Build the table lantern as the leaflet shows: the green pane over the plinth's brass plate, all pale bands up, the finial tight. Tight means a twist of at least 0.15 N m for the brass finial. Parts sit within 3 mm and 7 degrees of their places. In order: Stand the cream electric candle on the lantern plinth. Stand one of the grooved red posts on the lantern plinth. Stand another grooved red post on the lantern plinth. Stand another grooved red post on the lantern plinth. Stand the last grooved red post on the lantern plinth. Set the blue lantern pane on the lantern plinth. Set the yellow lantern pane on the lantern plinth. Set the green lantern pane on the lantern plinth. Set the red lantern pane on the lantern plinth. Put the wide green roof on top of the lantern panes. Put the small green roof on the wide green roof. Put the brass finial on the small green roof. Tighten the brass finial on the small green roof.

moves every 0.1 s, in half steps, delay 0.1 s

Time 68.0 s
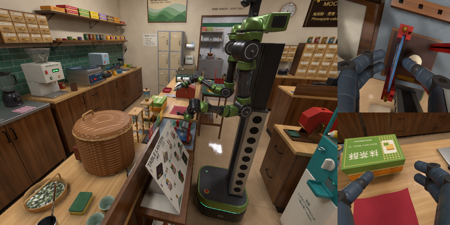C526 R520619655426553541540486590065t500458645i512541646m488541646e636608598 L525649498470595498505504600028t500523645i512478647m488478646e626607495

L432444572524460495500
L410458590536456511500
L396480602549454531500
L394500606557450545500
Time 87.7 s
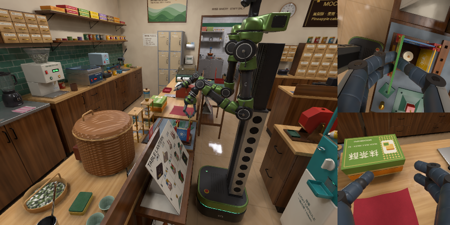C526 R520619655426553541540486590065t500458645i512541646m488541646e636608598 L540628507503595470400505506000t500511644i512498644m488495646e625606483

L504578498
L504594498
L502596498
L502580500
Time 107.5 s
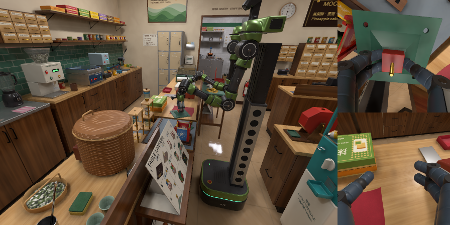C526 R534619683426553541540486591065t500458645i512541646m488541646e651608626 L524632547501600498464502593028t500521644i512476646m488476646e610607522

L516460356498388500500
L516486362496394500500
L515512372496402500500
L513534402496426500500
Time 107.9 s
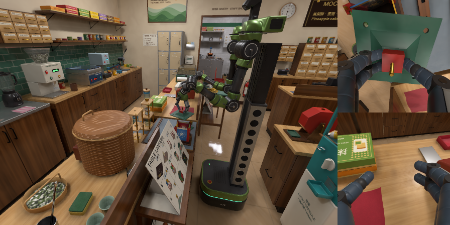C526 R534619683426553541540486591065t500458645i512541646m488541646e651608626 L526625524503600500416503555028t500521644i512476646m488476646e616608520

L510548436496452500500
L505540468498476500500
L502526486498490500500
hold
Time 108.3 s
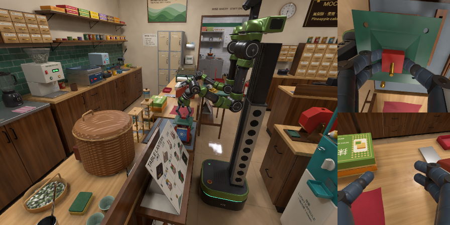C526 R534619683426553541540486591065t500458645i512541646m488541646e651608626 L528631511504600500403504523028t500521644i512476646m488476646e621608520

hold
L502498500
hold
hold
L500502498
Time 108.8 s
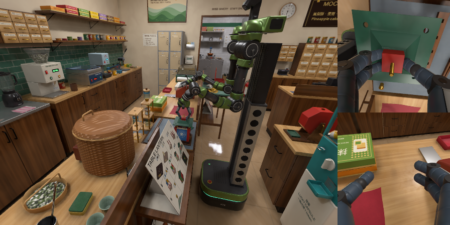C526 R534619683426553541540486590065t500458645i512541646m488541646e651608626 L528632510504600499403504522028t500521644i512476646m488476646e622608520

L496508498
L496514498
L498516498t500478491
L502518498
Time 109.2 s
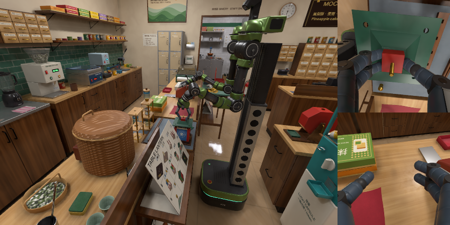C526 R534619683426553541540486590065t500458645i512541646m488541646e651608626 L527634510504600499403504522028t500521644i512476646m488476646e622608520

L504520500
L502518500
L502514500
hold
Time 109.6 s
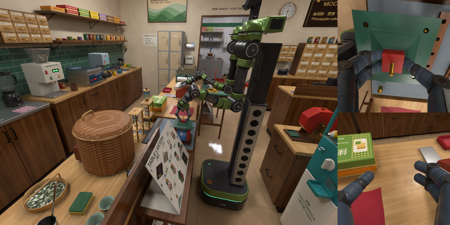C526 R534619683426553541540486590065t500458645i512541646m488541646e651608626 L527637510504600499403504522028t500521644i512476646m488476646e623608520

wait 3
Lt500489496i500510497m500511497
Lt500499500i500501500m500501500
Lt500501500i500499500m500499500
Lt500502500i500497500m500497500
L502500500t500503500i500496500m500496500
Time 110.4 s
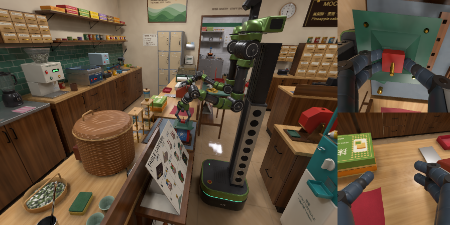C526 R534619683426553541540486590065t500458645i512541646m488541646e651608626 L527638510504600499403504522032t500523645i512474647m488474647e623608520

Lt500509500i500492500m500493500
Lt500517500i500485500m500485500
Lt500517500i500486500m500486500
Li500491500
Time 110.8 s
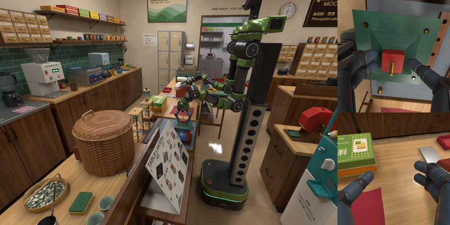C526 R534619683426553541540486590065t500458645i512541646m488541646e651608626 L527638510504600499403504522055t500536645i512463647m488464647e623608520

hold
hold
hold
L502484500
L502460500
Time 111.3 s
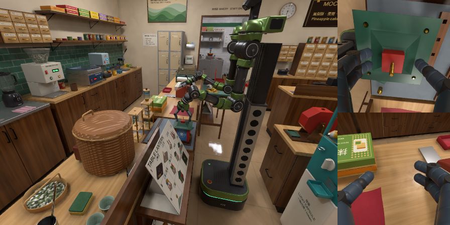C526 R534619683426553541540486590065t500458645i512541646m488541646e651608626 L527638510504600499403504522069t500544645i512458647m488457647e623608520

L506442508502504500500
L515440524502508500500
L531462553502516502500
L548498587500526502500
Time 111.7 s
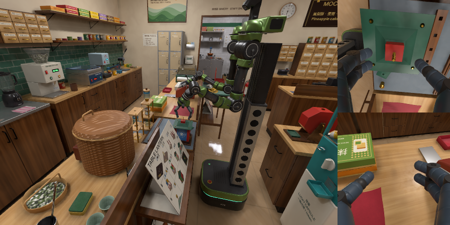C526 R534619683426553541540486590065t500458645i512541646m488541646e651608626 L528630512503600500403503525069t500544645i512458647m488457647e621608520

L561536614502532502500
L567560626502536502500
L567578626502536502500
L565590622502536504500
